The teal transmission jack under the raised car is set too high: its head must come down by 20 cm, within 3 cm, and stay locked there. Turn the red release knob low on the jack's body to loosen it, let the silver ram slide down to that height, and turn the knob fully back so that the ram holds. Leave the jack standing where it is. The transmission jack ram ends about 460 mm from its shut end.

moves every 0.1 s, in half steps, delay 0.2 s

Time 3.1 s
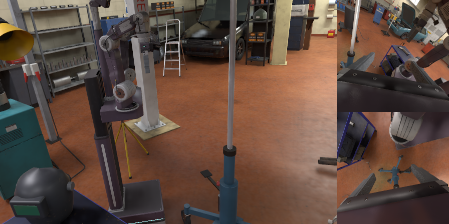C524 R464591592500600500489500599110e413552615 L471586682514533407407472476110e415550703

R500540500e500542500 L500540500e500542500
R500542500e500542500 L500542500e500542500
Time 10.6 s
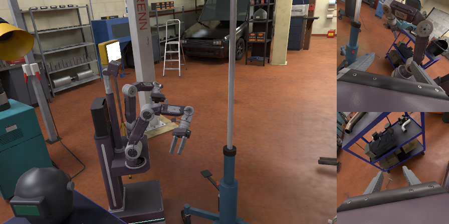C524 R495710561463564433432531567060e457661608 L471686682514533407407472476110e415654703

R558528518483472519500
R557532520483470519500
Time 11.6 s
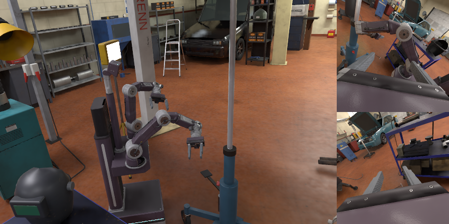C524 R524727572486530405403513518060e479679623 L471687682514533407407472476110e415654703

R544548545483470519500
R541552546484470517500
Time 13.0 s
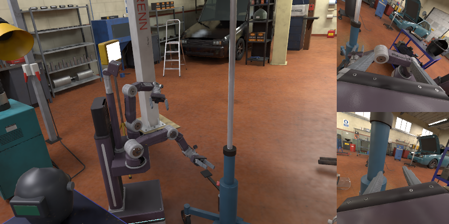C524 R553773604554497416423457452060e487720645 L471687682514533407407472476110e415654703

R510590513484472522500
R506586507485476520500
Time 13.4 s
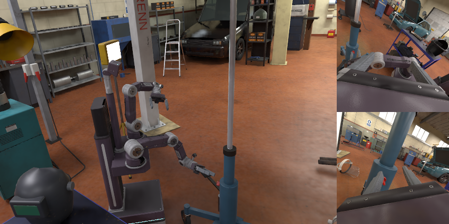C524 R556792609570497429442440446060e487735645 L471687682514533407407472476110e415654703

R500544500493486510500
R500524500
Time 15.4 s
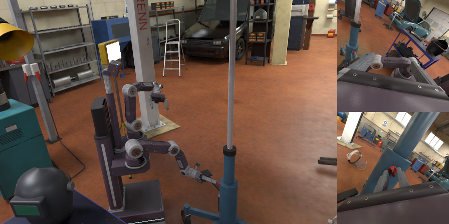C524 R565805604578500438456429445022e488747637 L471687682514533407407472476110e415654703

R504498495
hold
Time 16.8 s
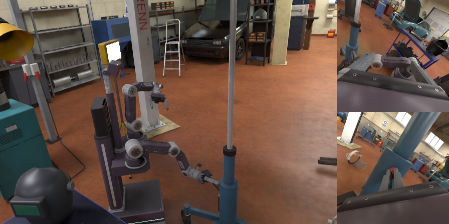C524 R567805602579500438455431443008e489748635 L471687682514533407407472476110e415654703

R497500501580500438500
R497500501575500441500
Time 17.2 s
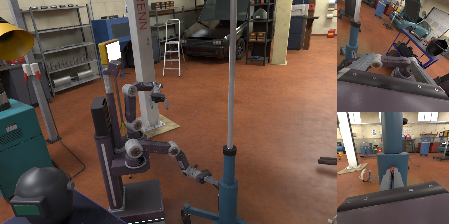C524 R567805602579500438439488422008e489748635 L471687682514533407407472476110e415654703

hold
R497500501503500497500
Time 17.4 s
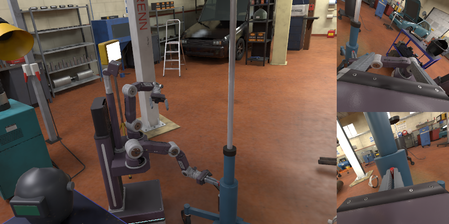C524 R567805602579500438438512422008e489748635 L471687682514533407407472476110e415654703

hold
hold
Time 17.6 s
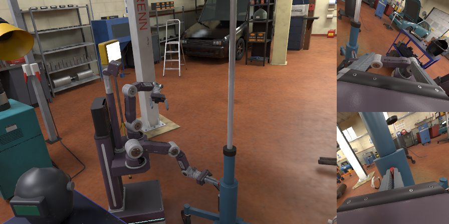C524 R567805602579500438439515422008e489748635 L471687682514533407407472476110e415654703

hold
hold
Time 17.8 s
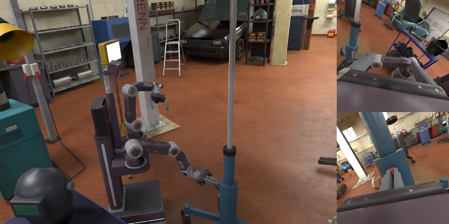C524 R567805602579500438439515422008e489748635 L471687682514533407407472476110e415654703

hold
hold
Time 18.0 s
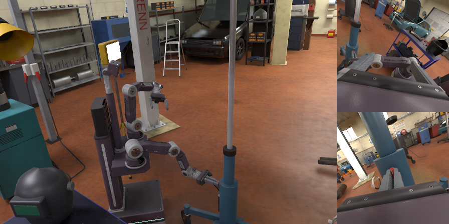C524 R567805602579500438439515422008e489748635 L471687682514533407407472476110e415654703

hold
hold
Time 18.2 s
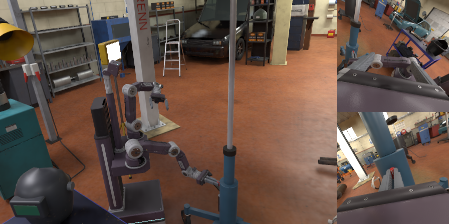C524 R567805602579500438439515422008e489748635 L471687682514533407407472476110e415654703

hold
hold
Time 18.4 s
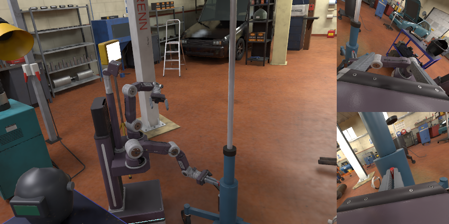C524 R567805602579500438439515422008e489748635 L471687682514533407407472476110e415654703

hold
hold
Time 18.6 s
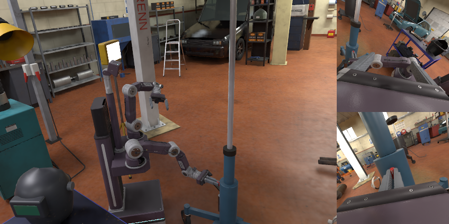C524 R567805602579500438439515422008e489748635 L471687682514533407407472476110e415654703

hold
hold
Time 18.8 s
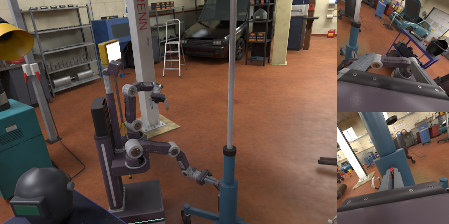C524 R567805602579500438439515422008e489748635 L471687682514533407407472476110e415654703

hold
hold
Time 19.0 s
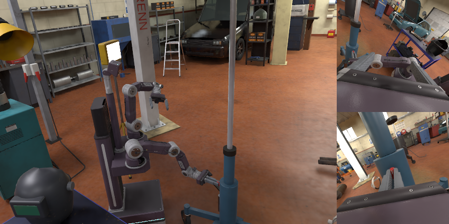C524 R567805602578500438439515422008e489748635 L471687682514533407407472476110e415654703

hold
hold
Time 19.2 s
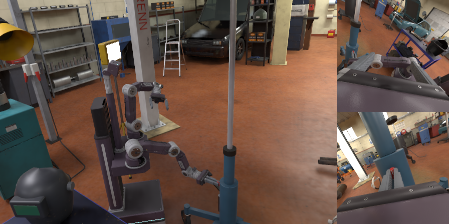C524 R567805602578500438439515422008e489748635 L471687682514533407407472476110e415654703

hold
hold
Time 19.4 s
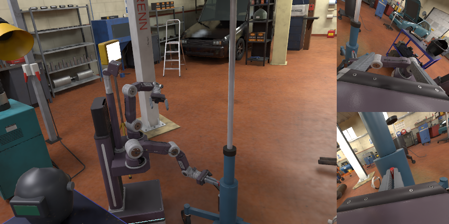C524 R567805602578500438439515422008e489748635 L471687682514533407407472476110e415654703

R499500502497500503500
R499500502478500517500
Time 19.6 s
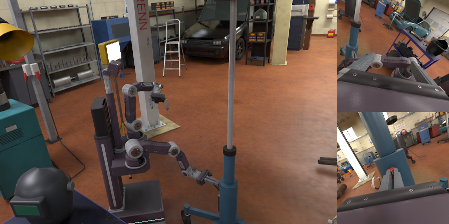C524 R567805602578500438439515422008e489748635 L471687682514533407407472476110e415654703

R497500501454500537500
R497500501432500554500
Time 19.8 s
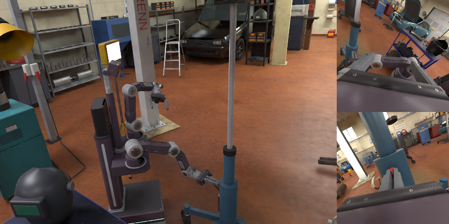C524 R567805602578500438439513422008e489748635 L471687682514533407407472476110e415654703

R497500501420500562500
R498500499426500558500
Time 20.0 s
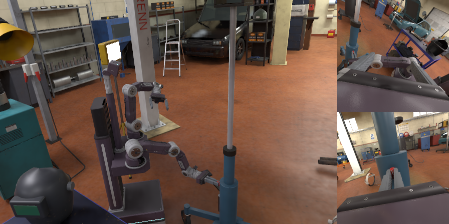C524 R567805602579500438438488422008e489748635 L471687682514533407407472476110e415654703

R498500499439500546500
R498500499461500531500
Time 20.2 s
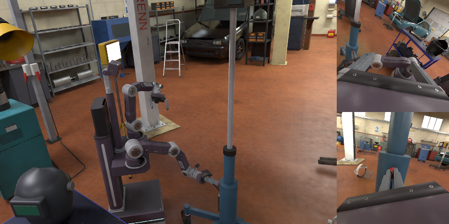C524 R567805602579500438445454430008e489748635 L471687682514533407407472476110e415654703

R497500501478500517500
R497500501490500509500
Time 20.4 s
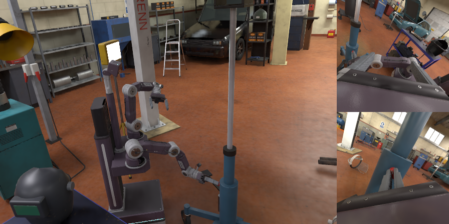C524 R567805602579500438453434441008e489748635 L471687682514533407407472476110e415654703

hold
hold
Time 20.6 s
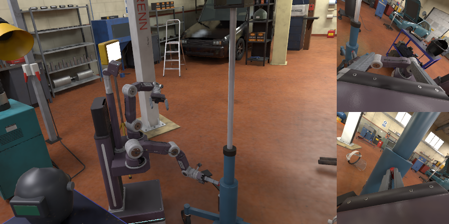C524 R567805602579500438456429445008e489748635 L471687682514533407407472476110e415654703

R500498500500500500500
hold
hold
hold
R500498500500500500517
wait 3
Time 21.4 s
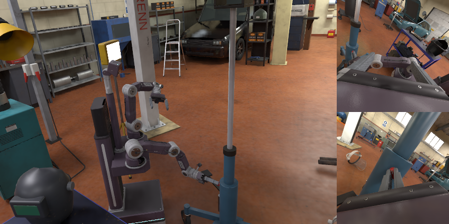C524 R567805602579500438456429444008e489748635 L471687682514533407407472476110e415654703

R498498499500500500514
R483500508497500501500
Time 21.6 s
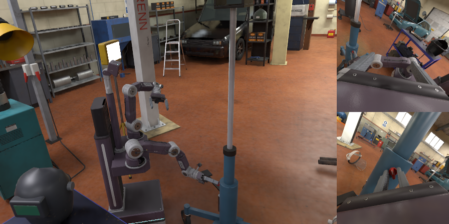C524 R567805602579500438456429444025e489748635 L471687682514533407407472476110e415654703

R466500523497500503520
R445498542
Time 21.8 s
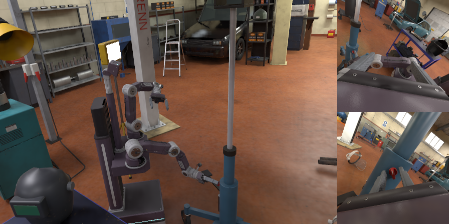C524 R567805602579500438456429444039e489747635 L471687682514533407407472476110e415654703

R429498555500500500510
R426498558
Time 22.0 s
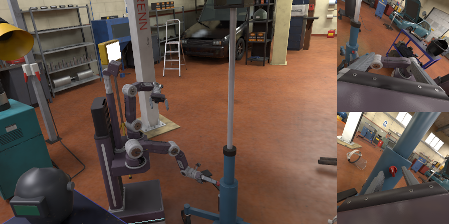C524 R565806604579500438457428445054e488747637 L471687682514533407407472476110e415654703

R432498552
R449498539
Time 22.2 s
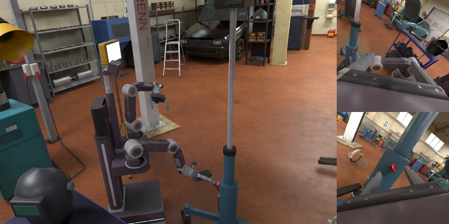C524 R559806609579500439458428445069e486745643 L471687682514533407407472476110e415654703

R466498525
R482498512
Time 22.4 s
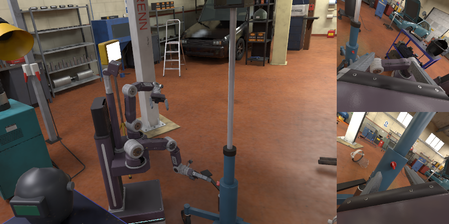C524 R550806616579500439458428445069e482744649 L471687682514533407407472476110e415654703

hold
hold
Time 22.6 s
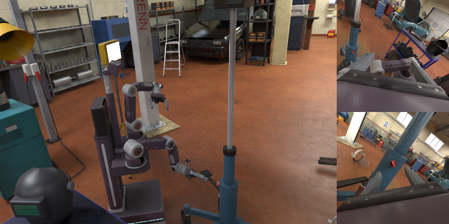C524 R546806619579500439458428445069e480743652 L471687682514533407407472476110e415654703

hold
hold
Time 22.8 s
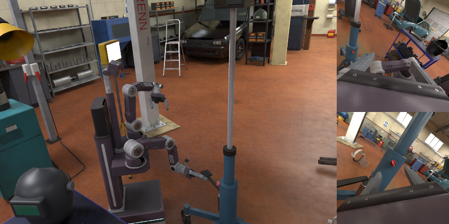C524 R545805620579500439457428445069e480743653 L471687682514533407407472476110e415654703

hold
hold
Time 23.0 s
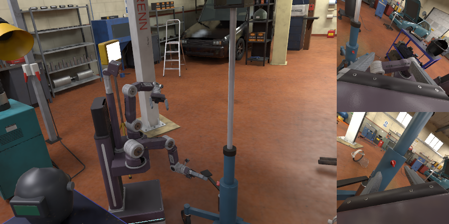C524 R545805620579500438457428445069e480743653 L471687682514533407407472476110e415654703

hold
hold
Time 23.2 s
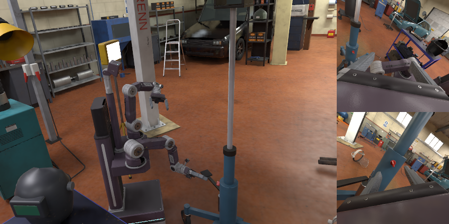C524 R545805620579500438457428445069e480743653 L471687682514533407407472476110e415654703

hold
hold
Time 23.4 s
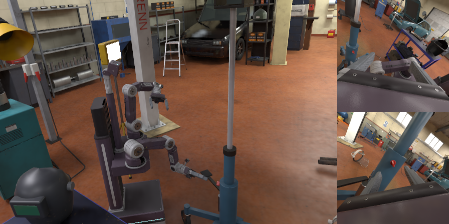C524 R545805620579500438457428445069e480743653 L471687682514533407407472476110e415654703

done
